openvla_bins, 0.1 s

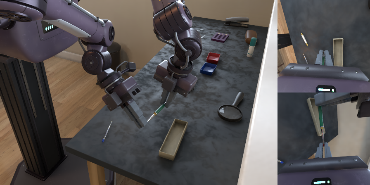R 7 83 705, 58 81 5, 58 -37 -72, 6. L 84 29 785, -20 72 66, 80 51 -32, 8. Camera 569, 1 -83 -56

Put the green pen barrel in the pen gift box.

130 126 131 128 128 128 14 128 128 128 128 128 128 12
